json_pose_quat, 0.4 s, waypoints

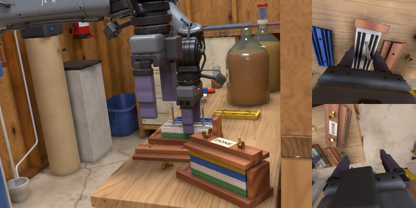R 262 -291 942, 0 0 -100, 0 -100 0, 94. L 209 60 769, 0 0 -100, -3 -100 0, 55. Base. Camera 495 -854 1111, -38 89 -27, 93 36 -10
{"right": {"position": [0.262, -0.291, 0.942], "rotation": [0.000, -1.000, 0.000, 0.000], "gripper": 0.094}, "left": {"position": [0.209, 0.060, 0.769], "rotation": [0.000, -1.000, 0.016, 0.002], "gripper": 0.055}, "base": [0.000, 0.000, 0.000]}

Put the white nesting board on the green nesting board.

{"left": {"rotation": [0.000, -1.000, 0.017, 0.002], "gripper": 0.072}}
